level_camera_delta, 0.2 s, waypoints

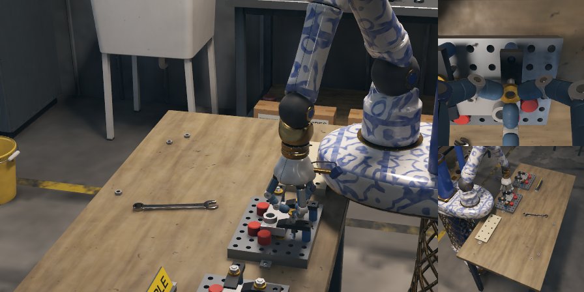R 145 853 1397, 0 100 0, -72 0 -70, 18, tips 0 -17 132, 14 8 132, -14 8 132. Base. Camera 944, -1 44 90, 100 2 0

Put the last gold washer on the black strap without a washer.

R500507500500500500485t500503498i496496497m505498498 B500500500
